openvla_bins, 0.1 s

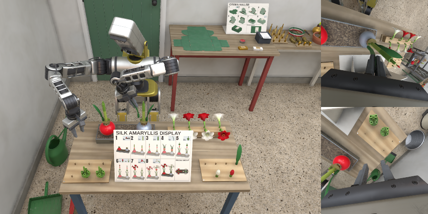R -427 132 1300, -3 73 68, -57 55 -61, 36. L -146 -9 1438, 41 67 61, 91 -31 -27, 4. Base. Camera 1254, 3 -73 -68

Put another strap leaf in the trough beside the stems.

128 128 128 128 128 128 84 128 128 128 128 128 128 1 128 128 128
